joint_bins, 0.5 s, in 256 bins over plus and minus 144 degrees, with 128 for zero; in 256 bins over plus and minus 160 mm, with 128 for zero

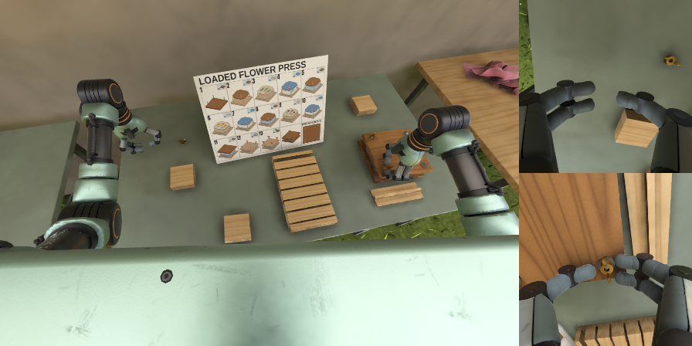R joints 3 44 101 45 -100 -171, 428 -442 65, 0 0 -100, -100 3 0, 21, tips 0 -20 130, 12 19 131, -12 18 131. L joints 25 21 83 20 -109 108, 533 376 73, 0 0 -100, 35 -94 0, 24, tips 0 21 130, 12 -20 131, -12 -20 131. Torso joints 742. Base. Camera 116 -3 683, 45 -1 -89, -3 -100 0

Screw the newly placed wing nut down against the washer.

128 128 128 128 128 128 22 128 133 128 128 124 128 128 124 128 128 128 128 128 128 128 48 128 128 128 128 128 128 128 128 128 128 128 128 128
